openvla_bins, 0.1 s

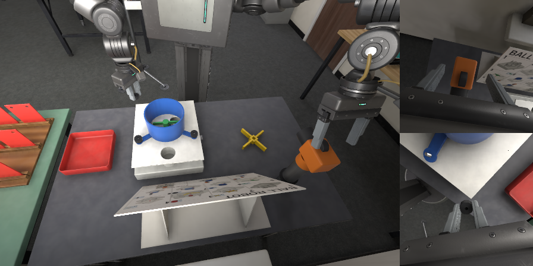R -261 -155 738, -4 58 81, -48 70 -53, 25. L 333 20 451, 1 86 51, -99 9 -12, 88. Base. Camera 667, 5 -58 -81

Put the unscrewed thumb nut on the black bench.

116 127 129 127 136 139 0 128 128 128 128 128 128 203 128 128 128
